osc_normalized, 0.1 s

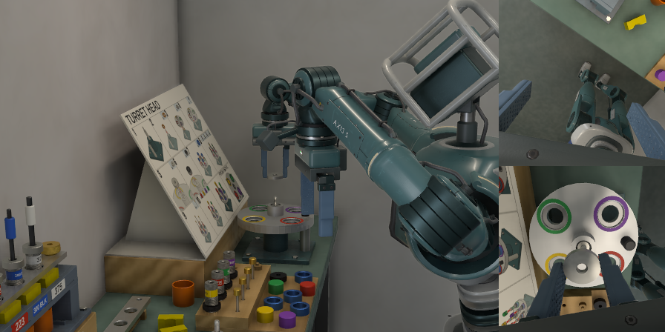R 456 -384 1189, 1 -1 -100, -98 -19 -1, 39. L 279 320 1293, -1 0 -100, 34 -94 0, 110. Base. Camera 152 1551 1670, 18 -96 -23, -98 -18 -1

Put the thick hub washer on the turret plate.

[-0.002, 0.003, -0.028, 0.000, 0.000, 0.000, 0.45, 0.000, 0.000, 0.000, 0.000, 0.000, 0.000, -1.00, 0.000, 0.000, 0.000]
